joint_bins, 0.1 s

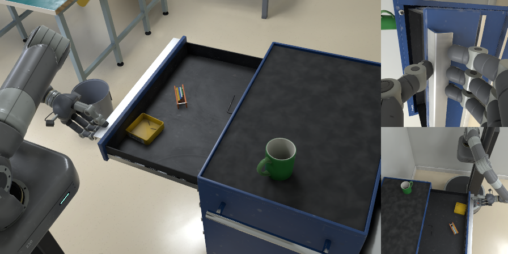R joints -101 81 39 82 -133 141 -63, -48 462 65, 93 0 -37, -37 0 -93, 16, tips 0 -27 180, 30 12 171, 0 12 171, -30 12 171. Torso joints 884. Camera 726 -226 1062, -35 58 -73, 90 43 -9

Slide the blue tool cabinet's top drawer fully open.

127 128 128 127 128 129 127 2 128 128 128 128 128 128 128 128 128 128 128 128 127
